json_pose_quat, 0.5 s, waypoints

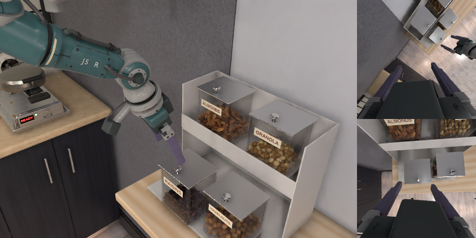R 384 -199 232, 25 29 -92, 61 -79 -8, 80. L 348 26 532, 0 0 -100, 0 -100 0, 80. Camera 453 -782 677, -7 84 -54, 100 8 0
{"right": {"position": [0.384, -0.199, 0.232], "rotation": [0.098, -0.931, -0.309, -0.167], "gripper": 0.080}, "left": {"position": [0.348, 0.026, 0.532], "rotation": [0.002, 1.000, 0.000, 0.001], "gripper": 0.080}}

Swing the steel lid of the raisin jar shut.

{"right": {"position": [0.362, -0.218, 0.277], "rotation": [0.115, -0.930, -0.312, -0.154]}}
